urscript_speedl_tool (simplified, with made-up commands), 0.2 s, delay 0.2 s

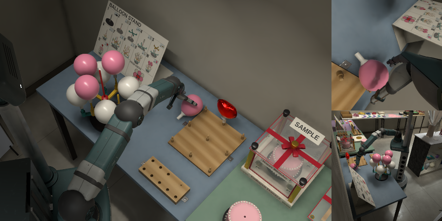R 116 1496 1131, 68 73 1, -45 40 80, 96, tips 15 -13 123, 22 105 124, 4 107 126. Base. Camera 1597, 1 82 58, 100 -1 0

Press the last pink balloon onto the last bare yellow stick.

speedl(in_tool([0.010, 0.014, 0.058, 0.02, 0.01, 0.02]), a=5)
rq_move(0)
set_thumb([0.000, 0.000, 0.000])
set_index([0.000, 0.000, 0.000])
set_middle([0.000, 0.000, 0.000])
set_base([0.000, 0.000, 0.00])
